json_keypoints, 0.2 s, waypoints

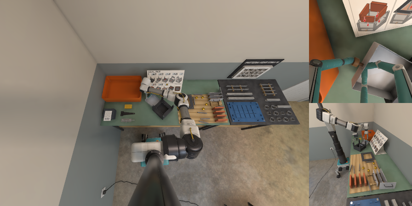R 601 38 856, 0 0 -100, -71 -70 0, 23, tips 0 -25 197, 5 14 195, -4 14 195. Base. Camera 38 -8 1975, 39 -2 -92, -7 -100 0
{"arm": {"points": [601.1, 38.0, 975.7, 616.8, 52.9, 855.7, 586.2, 22.8, 855.7], "thumb": [0.0, -24.6, 197.4], "index": [5.1, 13.8, 194.6], "middle": [-3.5, 13.9, 194.6]}, "base": [0.0, 0.0, 0.000]}

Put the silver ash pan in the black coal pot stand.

{"arm": {"points": [600.7, 37.5, 975.9, 617.6, 53.4, 855.8, 583.5, 19.9, 856.1], "thumb": [0.0, 12.0, 183.4], "index": [-21.3, -12.1, 176.7], "middle": [21.6, -12.6, 177.6]}, "base": [0.1, -0.2, 0.000]}
